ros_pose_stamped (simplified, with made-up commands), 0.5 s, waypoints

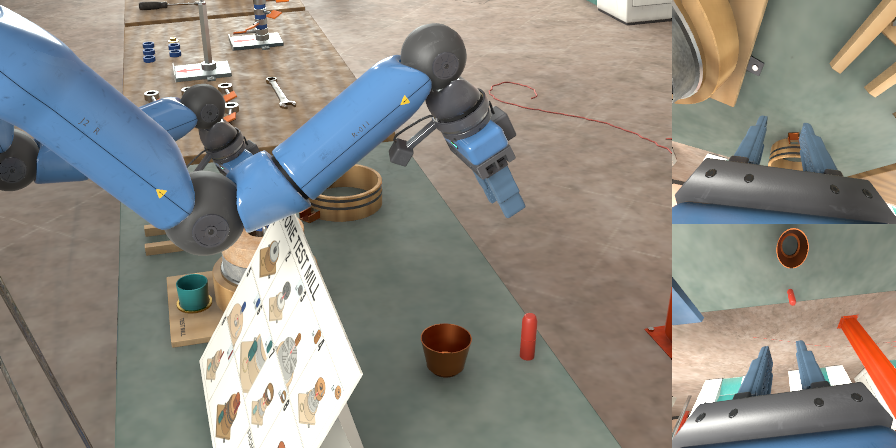R 678 -322 296, 44 -8 -89, 17 98 0, 35. L 541 212 90, 38 1 -92, -7 100 -2, 46. Base. Camera 48 -1128 805, 38 79 -47, 89 -45 -4
right_pose: {position: {x: 0.6783, y: -0.3216, z: 0.2963}, orientation: {x: 0.084, y: 0.969, z: -0.020, w: 0.231}}
right_gripper: {position: 0.0347}
left_pose: {position: {x: 0.5410, y: 0.2115, z: 0.0903}, orientation: {x: -0.035, y: 0.980, z: -0.003, w: 0.194}}
left_gripper: {position: 0.0462}
base: {forward: 0.0000, left: 0.0000, turn_left: 0.000}

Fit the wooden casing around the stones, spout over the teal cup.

right_pose: {position: {x: 0.6784, y: -0.3217, z: 0.2961}, orientation: {x: 0.084, y: 0.969, z: -0.020, w: 0.231}}
left_pose: {position: {x: 0.6403, y: 0.2519, z: 0.0595}, orientation: {x: -0.171, y: 0.970, z: 0.026, w: 0.173}}
base: {forward: -0.0001, left: 0.0000, turn_left: 0.000}
